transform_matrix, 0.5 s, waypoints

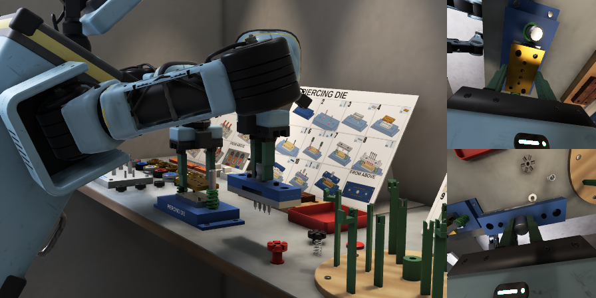R 436 -237 143, 1 0 -100, 8 -100 0, 24. L 418 32 82, 0 -1 -100, 100 7 0, 56. Base. Camera -185 -1345 384, 43 89 -15, 90 -44 0
right matrix: 0.997 0.078 0.006 0.436 0.078 -0.997 -0.002 -0.237 0.006 0.002 -1.000 0.143; gripper: 0.024
left matrix: -0.068 0.998 -0.001 0.418 0.998 0.068 -0.008 0.032 -0.008 -0.002 -1.000 0.082; gripper: 0.056
base: 0.000 0.000 0.000

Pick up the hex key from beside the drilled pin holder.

right matrix: 0.997 0.078 0.008 0.435 0.078 -0.997 -0.002 -0.236 0.008 0.003 -1.000 0.149; gripper: 0.000
left matrix: -0.076 0.997 -0.001 0.417 0.997 0.076 -0.008 0.033 -0.008 -0.001 -1.000 0.074; gripper: 0.046
